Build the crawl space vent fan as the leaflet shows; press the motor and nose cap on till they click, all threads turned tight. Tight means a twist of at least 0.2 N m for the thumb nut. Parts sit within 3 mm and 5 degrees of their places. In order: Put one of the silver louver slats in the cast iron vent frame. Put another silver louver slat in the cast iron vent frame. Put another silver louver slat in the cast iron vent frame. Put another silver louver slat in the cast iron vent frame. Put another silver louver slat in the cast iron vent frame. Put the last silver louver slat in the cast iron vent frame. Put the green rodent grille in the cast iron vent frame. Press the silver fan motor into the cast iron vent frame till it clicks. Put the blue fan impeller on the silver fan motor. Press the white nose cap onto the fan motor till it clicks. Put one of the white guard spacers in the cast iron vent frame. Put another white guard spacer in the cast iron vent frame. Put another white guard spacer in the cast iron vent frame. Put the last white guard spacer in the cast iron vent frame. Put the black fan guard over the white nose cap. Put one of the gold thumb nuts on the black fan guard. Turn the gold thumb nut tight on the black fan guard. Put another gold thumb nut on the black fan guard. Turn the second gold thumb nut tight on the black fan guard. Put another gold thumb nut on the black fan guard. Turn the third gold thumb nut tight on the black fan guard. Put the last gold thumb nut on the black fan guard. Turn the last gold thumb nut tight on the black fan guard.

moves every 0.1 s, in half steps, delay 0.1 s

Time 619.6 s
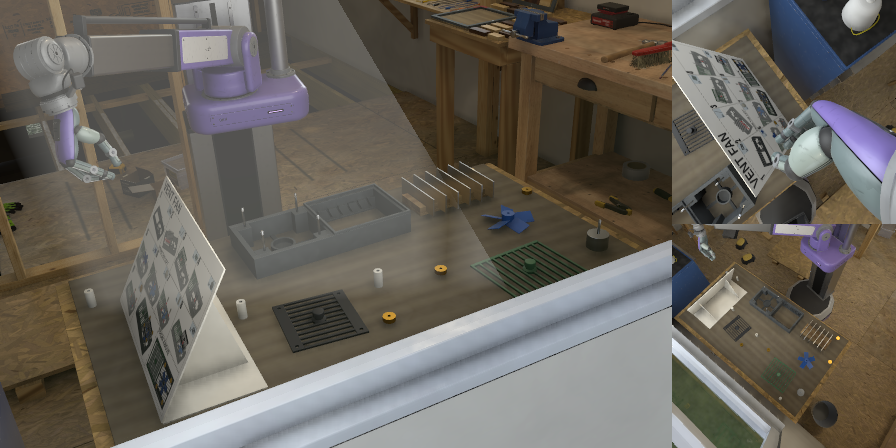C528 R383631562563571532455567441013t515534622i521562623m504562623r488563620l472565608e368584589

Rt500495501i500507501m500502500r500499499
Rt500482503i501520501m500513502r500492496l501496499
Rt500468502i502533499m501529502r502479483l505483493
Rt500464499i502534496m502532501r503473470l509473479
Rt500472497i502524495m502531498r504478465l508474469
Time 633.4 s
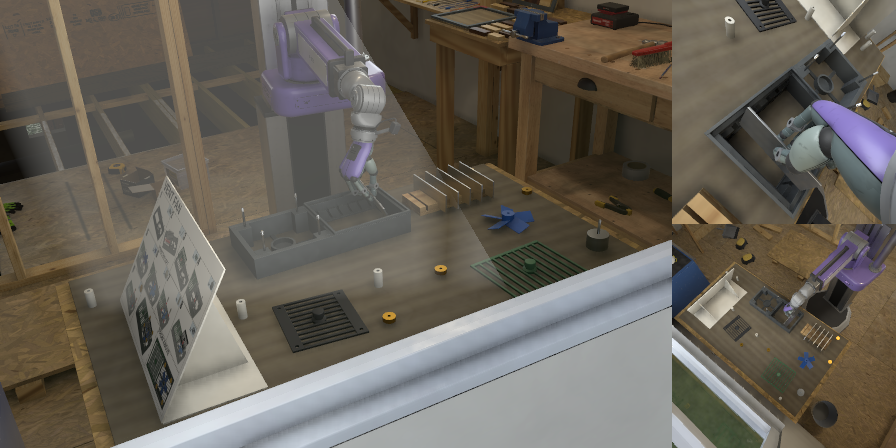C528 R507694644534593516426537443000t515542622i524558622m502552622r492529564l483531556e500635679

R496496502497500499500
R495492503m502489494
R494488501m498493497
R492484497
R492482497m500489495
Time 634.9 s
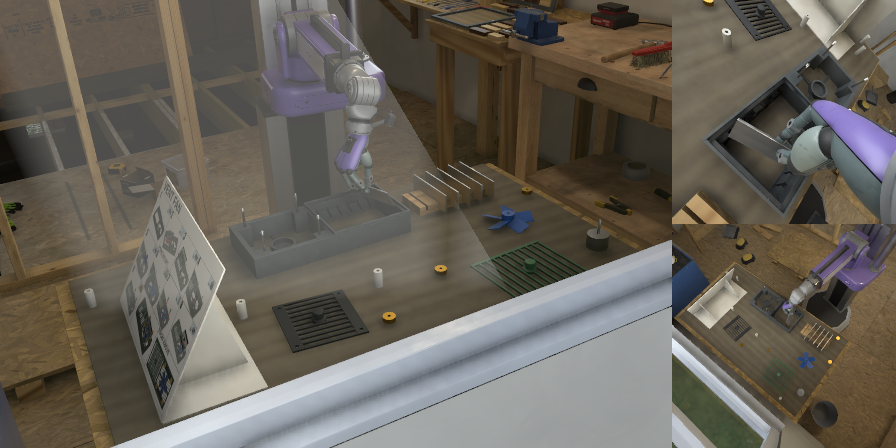C528 R505689643534593515426536443000t510542622i523555621m508556624r492529564l483531556e498631679

hold
hold
R498498501500504500500t505520491
R498498501499512503500
R498500501499518503500t506520491m496485492
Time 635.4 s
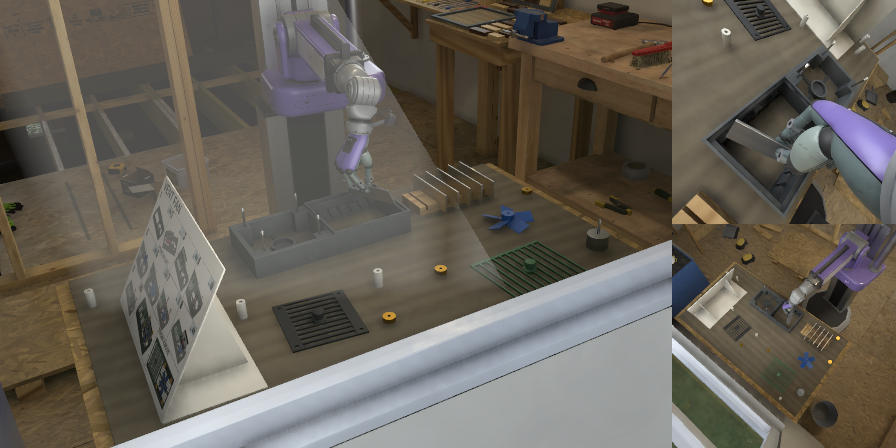C528 R505689643534593515426536444000t511542622i523555621m509556624r492529564l483531556e498631679

R500500500501518502500
R500500500501518502500t507520491m498484491
R498498501500518504500i498492498m502483491
R498498501500518504500
R501500502499518503500t503520491i498489497m503487493
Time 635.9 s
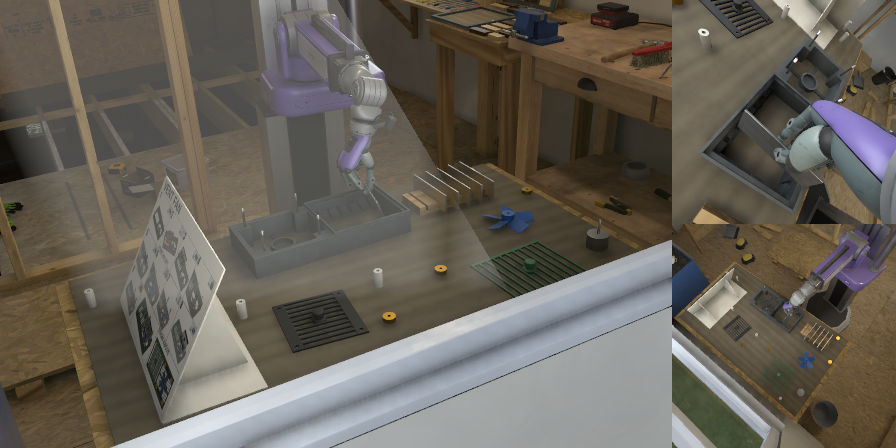C528 R505689643533594509416534457000t515542622i523558622m502552622r492529564l483531556e501631678

R501502502501514502500t500520490m500489494
R501506502t499521490i499491497m499490495
R501508502
R503508501m501489494
R504506500
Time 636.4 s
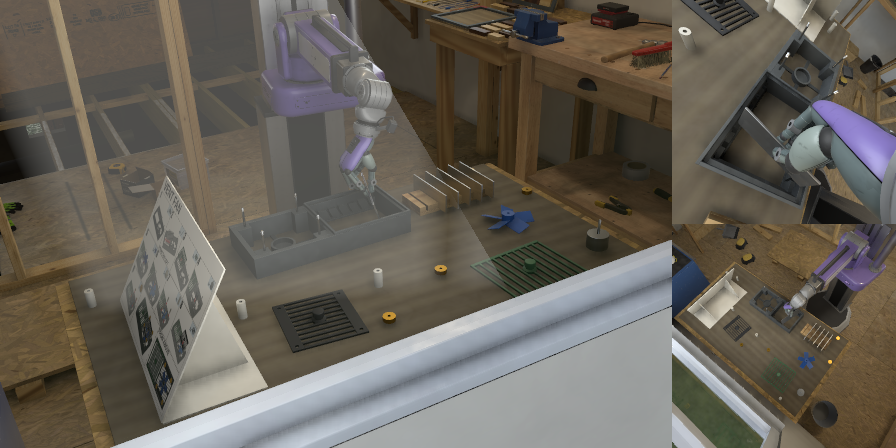C528 R505691643532594506412532466000t516541622i523557622m505553623r492529564l483531556e504633677

R504508500
R503508501
R504508503497500499500t499521490m499490494
R503508505495502498500
R501508506494504496500
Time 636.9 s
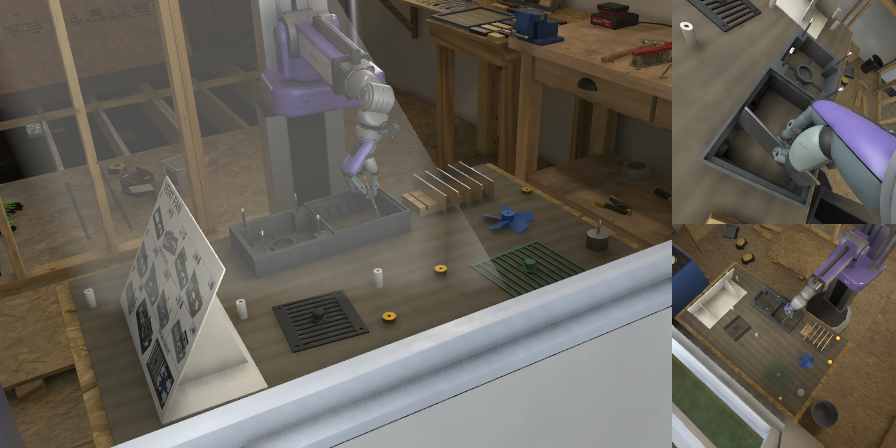C528 R507693643532594506412532465000t516541622i523557622m507553623r492529564l483531556e505635677

R501508506494502496500
R500508504494502496500
R502508504
R504508503
R504510503
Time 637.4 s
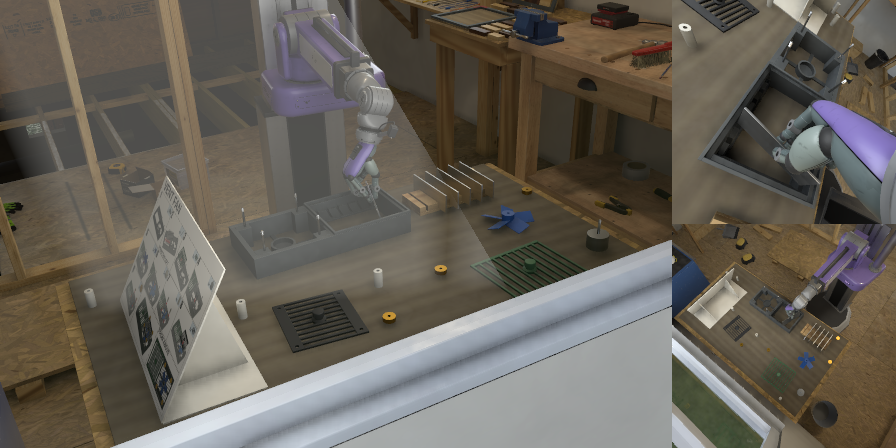C528 R507696644535594500412533466000t516541622i523557622m507553622r492529564l483531556e504637681

R504510503i499492497m498490495
R503510501
R497498499
R496494497
hold
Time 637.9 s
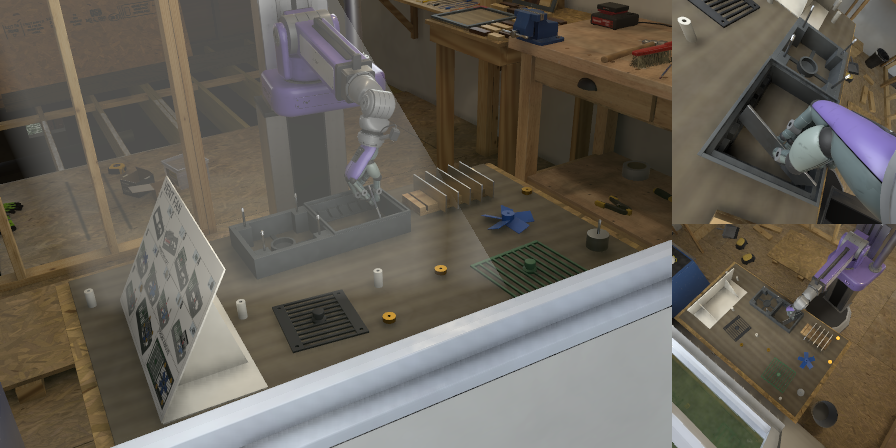C528 R508698645535594500412533466000t515541622i523556622m507553622r492529564l483531556e505639681

hold
hold
hold
R496494497
R496488495
R493482495
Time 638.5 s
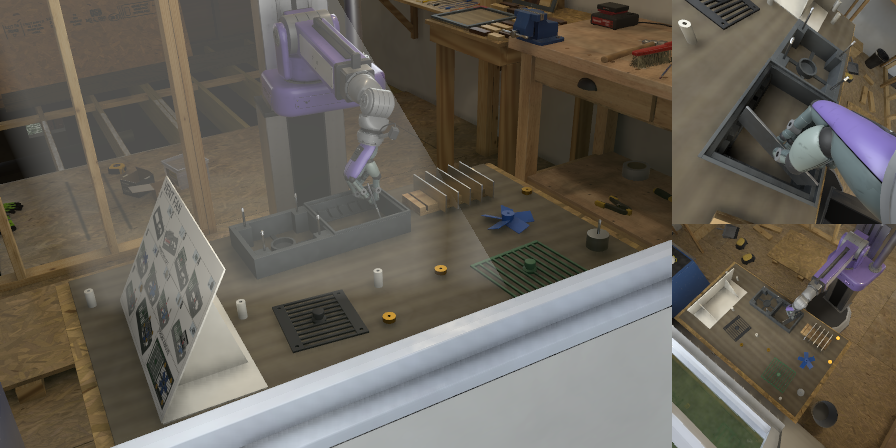C528 R508697645535594500412533466000t515541622i523556622m507553622r492529564l483531556e505638681

R489480496
R489478496
R489476496
R490478498
R492484497
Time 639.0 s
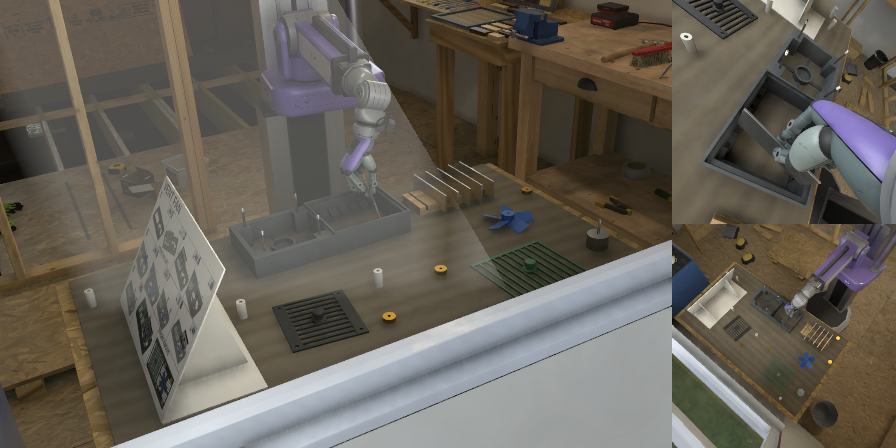C528 R506691643535594500412533466000t515541622i523556622m507553622r492529564l483531556e503634680

R495488498
R495490498
hold
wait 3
Rt498521490i499493498
hold
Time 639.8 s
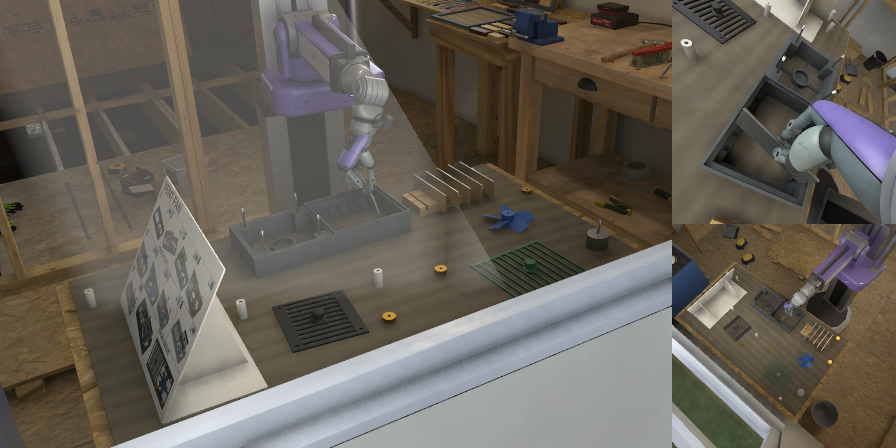C528 R505689643535594500412533466000t515541622i523556622m507553623r492529564l483531556e502632679

hold
R498498501502496499500
R498498501505490497500
R497498499506486495500
R497498499508484494500
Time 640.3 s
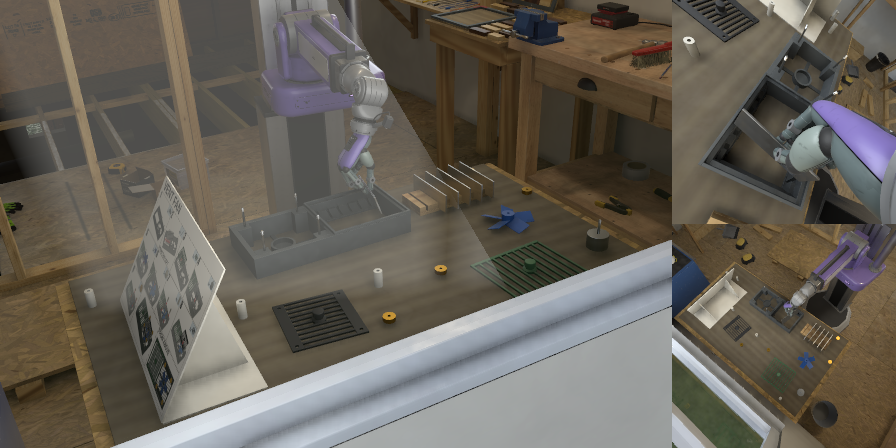C528 R505689643536593503413534463000t515541622i523556622m507554623r492529564l483531556e501632679

R497500499508484494500
R497500499508484494500
R497500499508484494500
R497498499508486494500
R496498500508486494500
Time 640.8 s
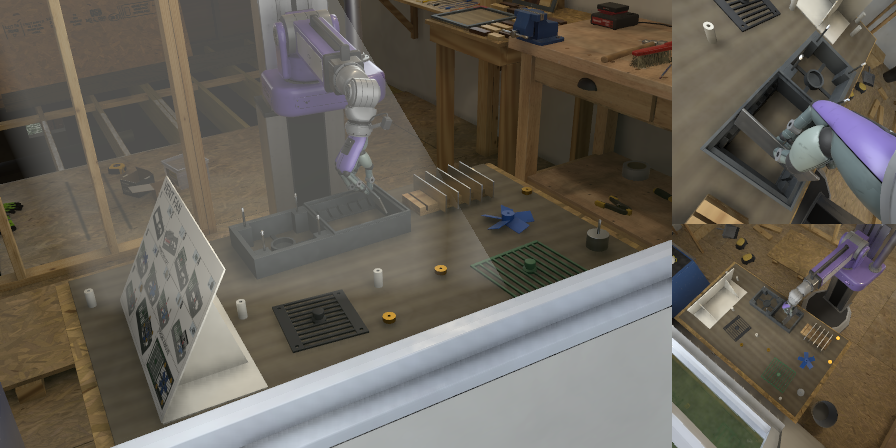C528 R505690643539591516422542454000t515541622i523556621m507554623r492529564l483531556e498631675

R497500499505484493500
R500502500505488496500
R501506502504494498500
R502508504
R504508503
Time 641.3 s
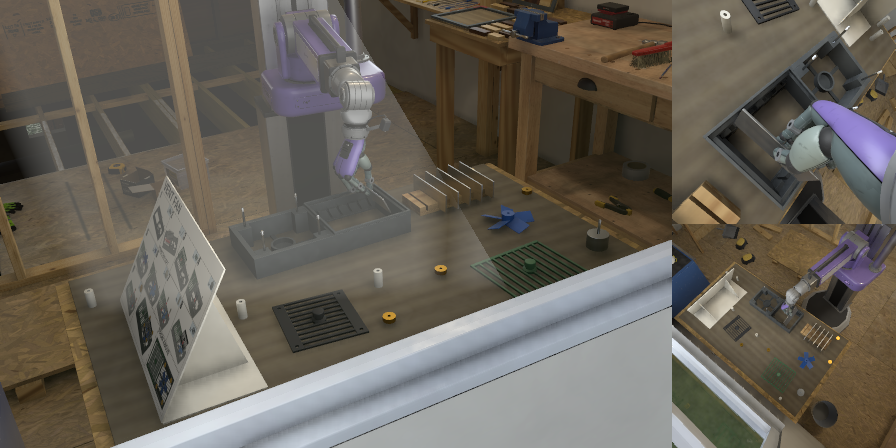C528 R505690643541588525429548448000t515541622i523556621m507554623r492529564l483531556e495631672

R504506500
R504506498
R503508501
R504508503497502499500
R503508505495502498500t500521490i499494498
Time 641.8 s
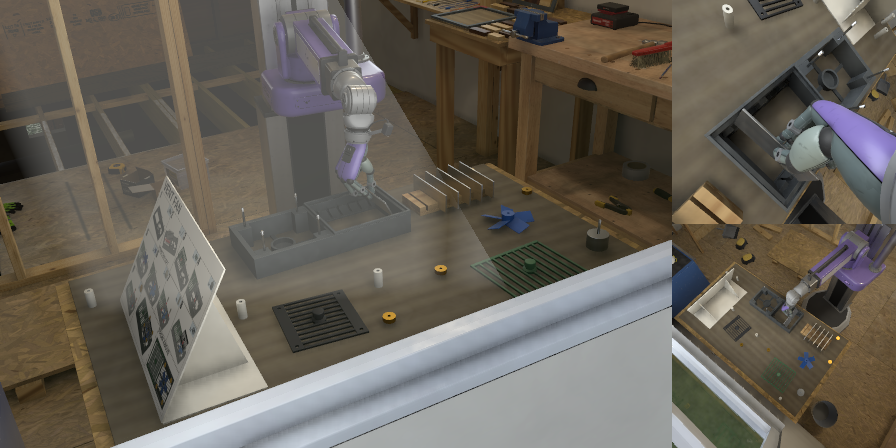C528 R506693643541588525429548448000t515541622i523556621m507554623r492529564l483531556e496634672

R501508506494502496500
R499508507494502496500
R501508506495504498500
R503508505497502499500
R504508503
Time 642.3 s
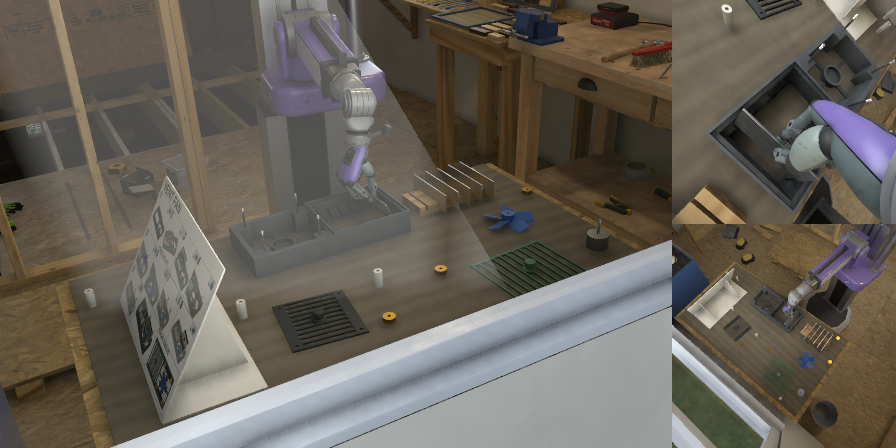C528 R507696644543588520429547447000t515541622i523556622m507554623r492529564l483531556e496636676

R504508503
R502510504
R502510504
R502508504
R504508503
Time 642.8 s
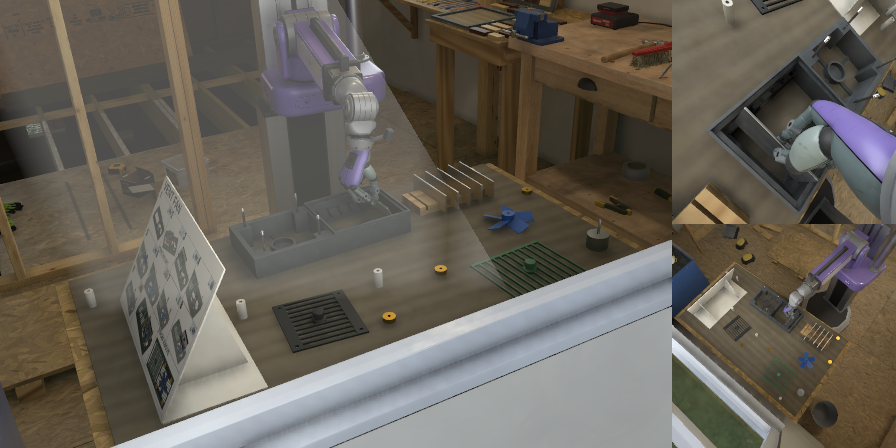C528 R508699645543588520429547447000t515541622i523556622m507554623r492529564l483531556e497638677

R503508501
R503508501
R504508503
R502508504
R502510504
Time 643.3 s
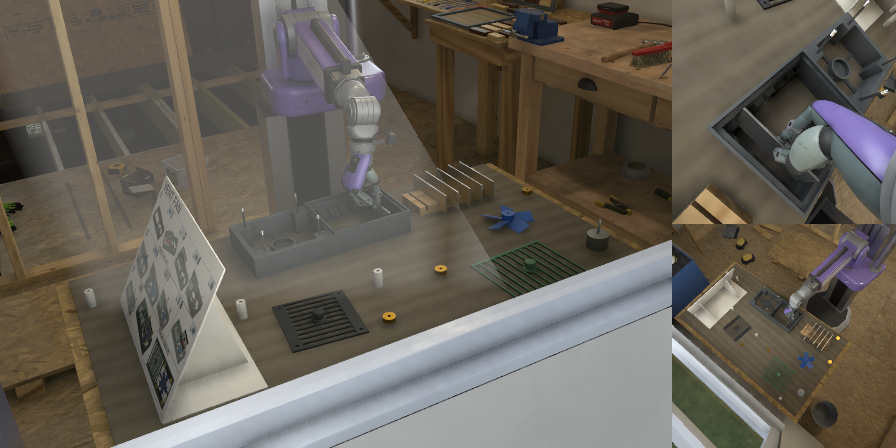C528 R509701646543588520429547447000t515541622i523556622m507554623r492529564l483531556e498641677

R504510503
R504506503
R501502502
hold
hold
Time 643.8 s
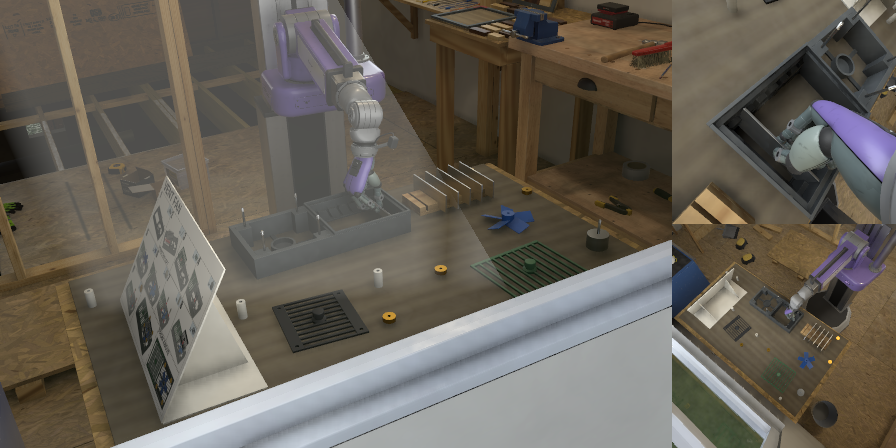C528 R510704646543588520429547447000t515541622i523556622m507554623r492529564l483531556e499642677

Rt500519491i499494498m498490495
R498496501t500509496i500497499m499495498
R496496500t500499500i500501500m501500500r500500501l499500500
R496494500m501501500r500500501l500500501
R495490498t500499500r500500499l501500500
R490482498i500501500m500501499r500500499l501500500
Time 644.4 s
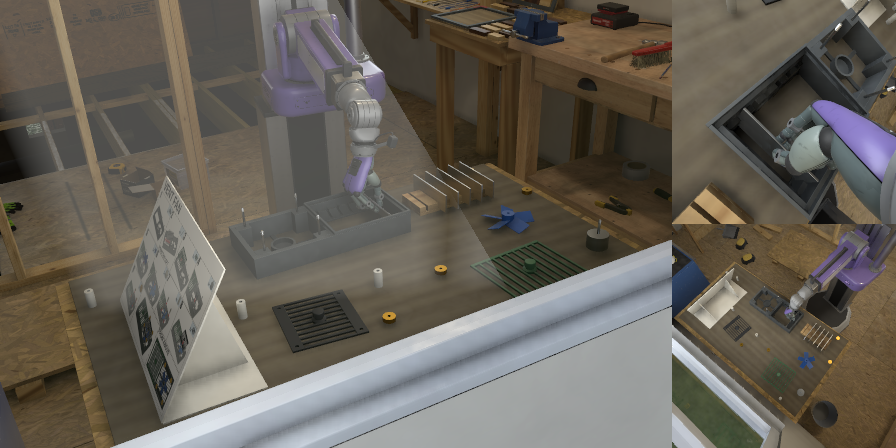C528 R510703646543588520429547447002t515539623i523558622m507555623r492529565l482531557e498642677

R484470494t500499500i500502501m500502500
R481460493t500494499i500505501m500506499r500500502l500500502
R490454498i500505501m500506500r500501507l500499505
R507450505499502503500m499505500r499501505l500500506
R539458521495504513500i501501500r499502510l500501509
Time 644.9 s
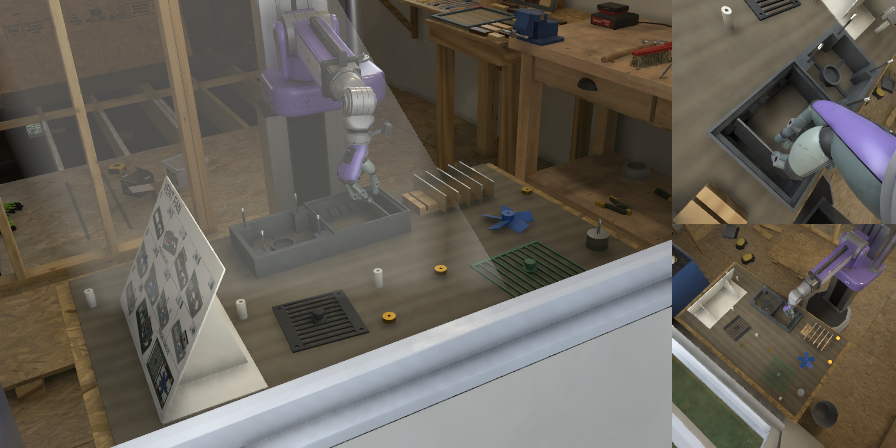C528 R507693645543588520429546447013t515534622i523563623m507561623r492529568l483530559e496635677

R567472537492508524500i501499500l500501506
R587486547488510530500r500501507
R596494552488510530500i500499500r500501503l500501502
R599498554489510532500l500501505
R596500552489510532500
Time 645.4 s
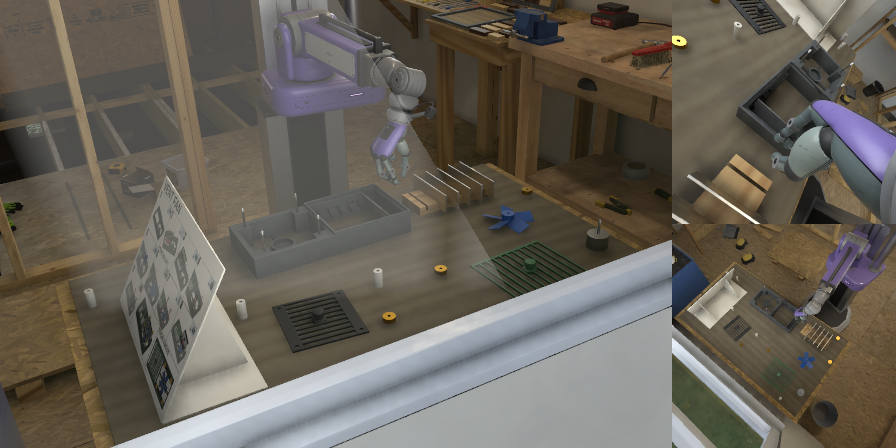C528 R527688656521597508416523450014t515533622i524562623m506562623r492531577l482532567e520631688

R586504545492510528500
R572508539493508523500
R543520524498504514500
R516530510501502506500
R504528503
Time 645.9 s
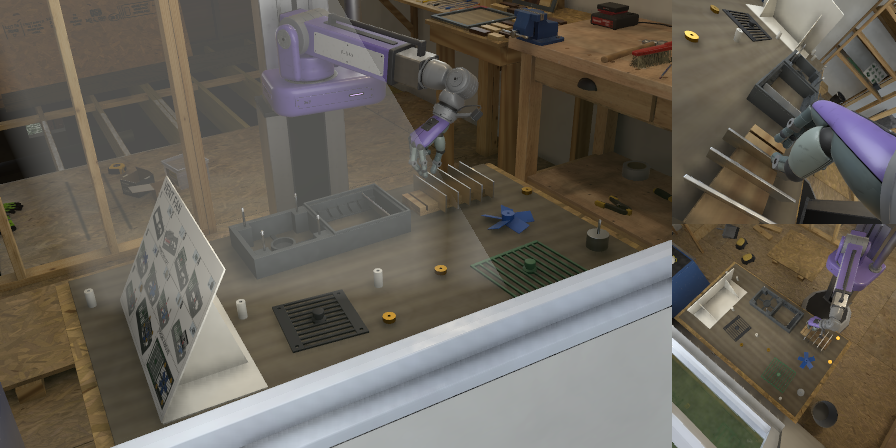C528 R545692665500600500410500456014t515533622i524562623m506562623r491531578l482532570e549637698

R500520500
R497510499
R497504499
hold
R498500501
hold
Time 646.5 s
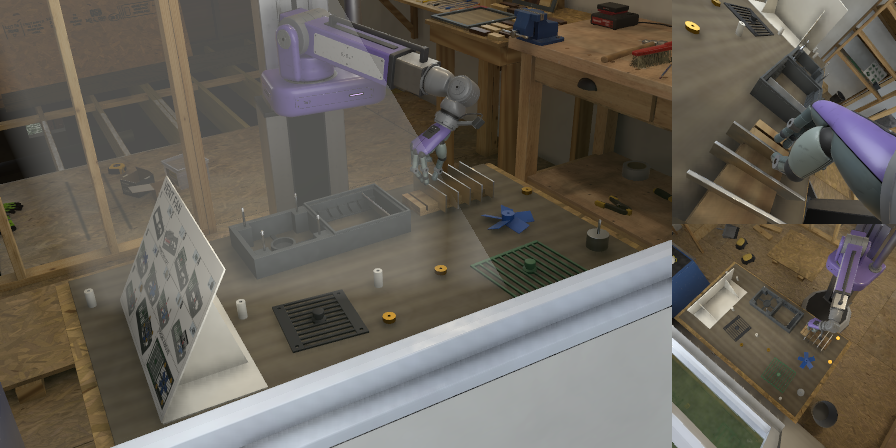C528 R545696665500600500410500456014t515533622i524562623m506562623r491531578l482532570e550642698

hold
hold
R498508501
R498516501
R496522502498500501500
R496522502
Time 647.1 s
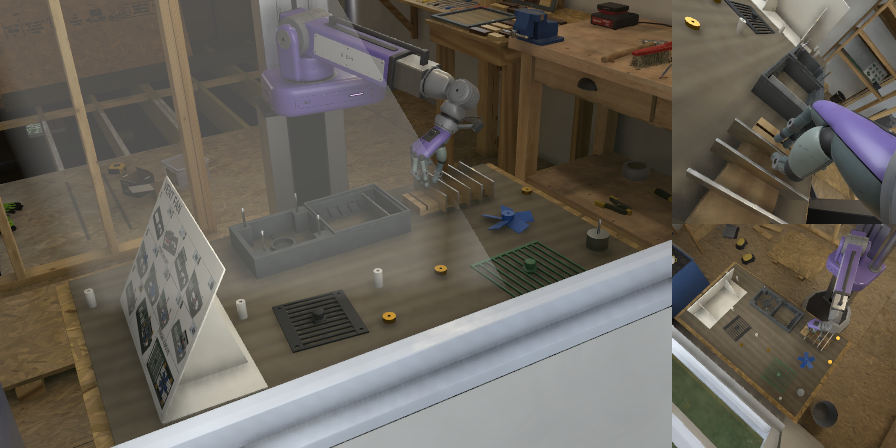C528 R545699665500600500410500456014t515533622i524562623m506562623r491531578l482532570e550643698

R498518501
R498512501
R498506501
hold
hold
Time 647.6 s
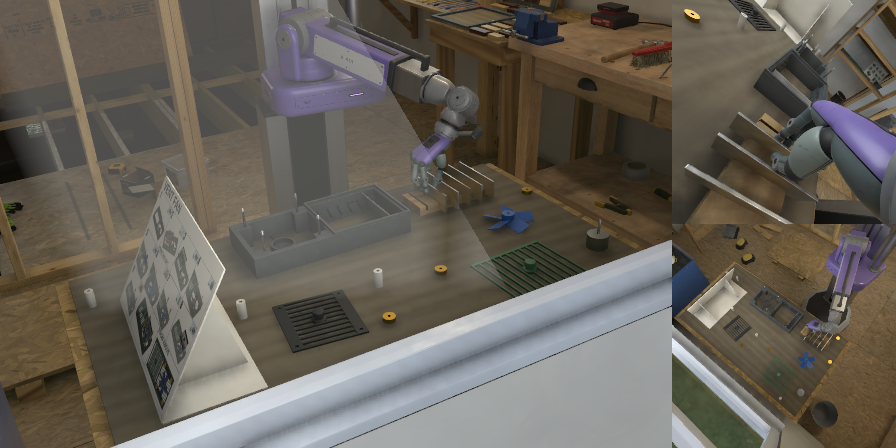C528 R545703666500600500410499456014t515533622i524562623m506562623r491531578l482532570e550647698

Rt500503500i500496499m500496500
Rt500504500i500495499m500495500
Rt500504500m500495500
Rt500504500i500499500m500495500
Rt500503500i500498499m500495500
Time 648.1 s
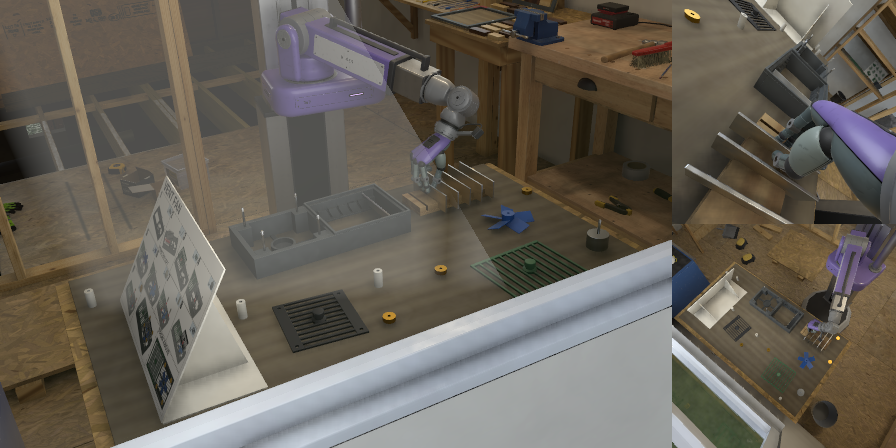C528 R545703666500600500410500456006t515536622i524558622m506558623r491531578l482532570e550647698

Rt500503500i500496499m500495500
Rm500499500
Rt500499500i500503501
Rt500501499i500501500m500498499
Rt501509497i499496499m499493497r500499498l500500499
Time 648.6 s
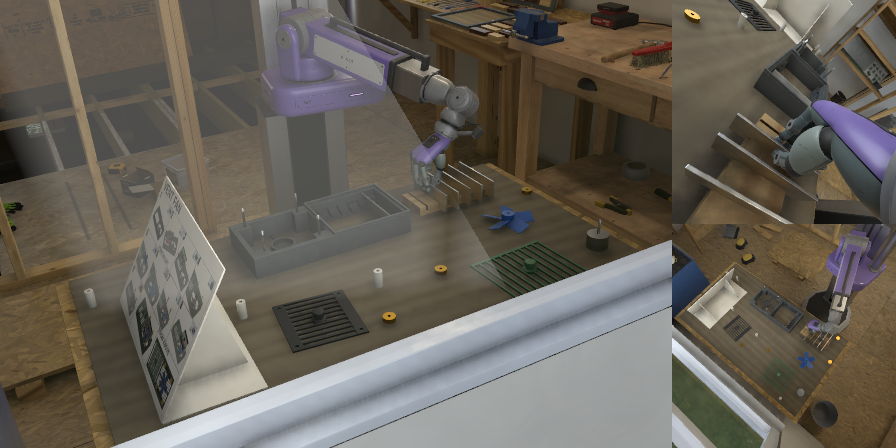C528 R545703666500600500410500456003t515537622i524556622m506555623r491531578l482532570e550647698

Rt502518493i498491497m499489495r500499496l501499497
Rt503523490i498489496m499487494l502499496
Rr500499496l502499496
Rr500499496l502500496
Rt502521490r500499496l501499496
